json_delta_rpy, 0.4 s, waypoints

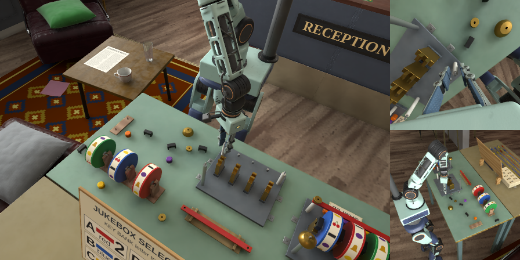R 345 136 75, -1 2 -100, -56 -83 -1, 29. Base. Camera 941 279 855, -59 -27 -76, -46 88 5

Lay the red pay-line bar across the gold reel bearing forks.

{"arm": {"position": {"x": 14.1, "y": 4.4, "z": 54.1}, "grip": 0.28}, "base": {"forward": 0.1, "left": 0.1, "turn_left": 0.0}}
